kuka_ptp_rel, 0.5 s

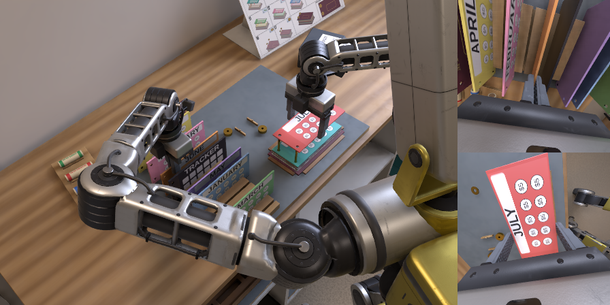R joints 92 16 -97 85 -88 84 -47, 465 -24 108, 1 0 -100, -90 -43 -1, 85. L joints 108 56 -120 93 -81 75 -31, 468 322 101, 0 1 -100, -90 -43 0, 3. Torso joints 363. Base. Camera -220 398 956, 61 -19 -77, -35 -94 -5

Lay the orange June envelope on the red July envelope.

R: PTP_REL {A1 -0.62, A2 -0.01, A3 -0.10, A4 -0.24, A5 -0.03, A6 -0.41, A7 0.27}
R: GRIP(75.1)
L: PTP_REL {A1 4.58, A2 0.42, A3 2.59, A4 0.16, A5 2.47, A6 6.41, A7 -0.29}
L: GRIP(0.0)
